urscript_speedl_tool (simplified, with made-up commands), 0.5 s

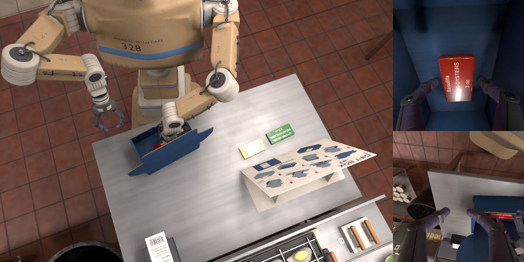R -330 1127 392, 6 90 -42, 91 12 39, 32, tips 0 -25 146, 0 24 146. L -116 1242 343, -15 98 -8, 50 1 -87, 72, tips 0 44 146, 0 -45 147. Base. Camera 2081, 1 95 32, 100 -1 0

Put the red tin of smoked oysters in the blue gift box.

right: speedl(in_tool([0.000, 0.000, 0.001, 0.00, 0.00, 0.00]), a=5)
right: rq_move(191)
right: set_thumb([0.000, 0.000, 0.000])
right: set_index([0.000, 0.000, 0.000])
left: speedl(in_tool([-0.012, -0.002, -0.080, 0.00, 0.00, 0.00]), a=5)
left: rq_move(128)
left: set_thumb([0.000, -0.011, -0.001])
left: set_index([0.000, 0.020, -0.002])
set_base([0.000, 0.000, 0.000])
